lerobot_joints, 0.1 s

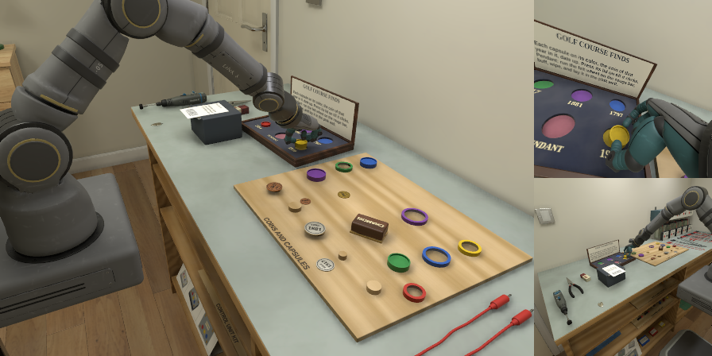R joints -10 38 0 94 45 6 -12, 617 142 35, 9 41 -91, 97 -22 0, 16, tips 14 20 91, 14 58 92, 5 38 54. Torso joints 529. Base. Camera 145 -636 456, 38 78 -50, 90 -44 0
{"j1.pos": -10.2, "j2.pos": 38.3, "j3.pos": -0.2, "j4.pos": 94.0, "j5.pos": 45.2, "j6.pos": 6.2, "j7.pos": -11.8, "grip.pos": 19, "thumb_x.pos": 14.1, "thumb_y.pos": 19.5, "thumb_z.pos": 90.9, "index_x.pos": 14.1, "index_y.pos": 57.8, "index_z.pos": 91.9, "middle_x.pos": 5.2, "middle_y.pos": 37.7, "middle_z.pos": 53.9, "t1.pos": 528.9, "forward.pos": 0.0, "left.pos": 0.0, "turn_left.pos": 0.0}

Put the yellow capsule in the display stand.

{"j1.pos": -11.8, "j2.pos": 39.8, "j3.pos": -1.0, "j4.pos": 92.8, "j5.pos": 45.2, "j6.pos": 5.7, "j7.pos": -10.9, "grip.pos": 0, "thumb_x.pos": 14.1, "thumb_y.pos": 22.9, "thumb_z.pos": 89.6, "index_x.pos": 14.5, "index_y.pos": 53.0, "index_z.pos": 90.3, "middle_x.pos": 5.2, "middle_y.pos": 37.2, "middle_z.pos": 54.5, "t1.pos": 528.9, "forward.pos": -0.2, "left.pos": 0.0, "turn_left.pos": 0.0}
